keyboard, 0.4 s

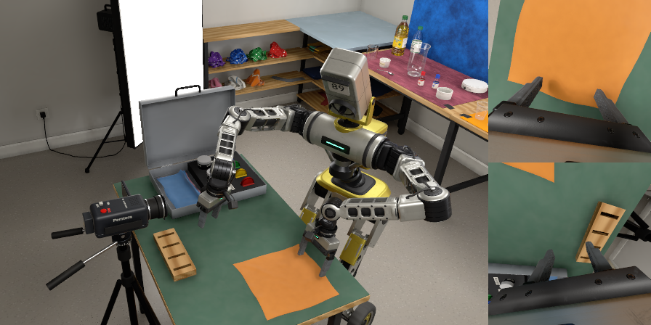R -89 990 1195, -21 98 5, -58 -8 -81, 60. L 251 1089 1108, -22 97 -11, -53 -2 85, 100. Base. Camera 1130, 2 54 84, 100 -3 0

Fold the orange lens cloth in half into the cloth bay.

R> d35 f10 s6 i1 e5 l1 L> a7 r9 s23 i5 q14 l2 x8
